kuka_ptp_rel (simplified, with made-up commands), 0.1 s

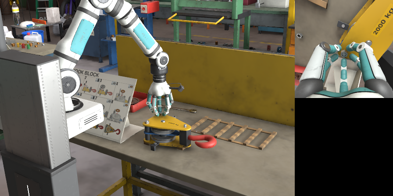R joints 20 24 119 0 37 -167, 486 -155 117, 0 0 -100, -84 54 0, 33, tips 0 -24 146, 23 -8 147, 14 20 147, -15 20 146, -24 -8 146. Torso joints 697. Base. Camera -907 -1144 833, 74 57 -35, 59 -80 -4

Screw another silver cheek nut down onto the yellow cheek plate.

PTP_REL {A1 -0.04, A2 0.16, A3 -0.04, A4 -0.01, A5 -0.10, A6 1.95}
GRIP(20.2)
